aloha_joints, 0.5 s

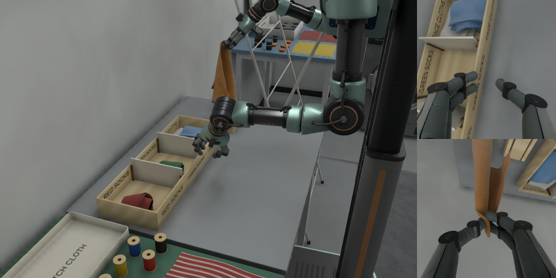R joints -9 34 128 25 -72 -81, 498 -311 320, 66 5 -75, -18 98 -8, 0, tips 0 -7 145, 12 6 146, -12 8 146. L joints -12 6 99 32 -67 -5, 426 169 107, 33 -41 -85, -94 -8 -33, 30, tips 0 24 146, 12 -23 147, -12 -23 147. Torso joints 940. Base. Camera 76 1242 800, 27 -83 -50, -95 -30 -1
[-0.209, 0.096, 1.731, 0.552, -1.176, -0.086, 0.23, 0.000, 0.024, 0.146, 0.012, -0.023, 0.147, -0.012, -0.023, 0.147, -0.165, 0.598, 2.230, 0.436, -1.257, -1.409, 0.00, 0.000, -0.007, 0.145, 0.012, 0.006, 0.146, -0.012, 0.008, 0.146, 0.940, 0.000, 0.000, 0.000]

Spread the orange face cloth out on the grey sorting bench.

[-0.207, 0.096, 1.728, 0.551, -1.177, -0.086, 0.24, 0.000, 0.023, 0.146, 0.012, -0.023, 0.147, -0.012, -0.023, 0.147, -0.267, 0.944, 2.381, 0.621, -1.098, -0.847, 0.00, 0.000, -0.002, 0.142, 0.012, 0.003, 0.145, -0.012, 0.004, 0.145, 0.940, 0.000, 0.000, 0.000]
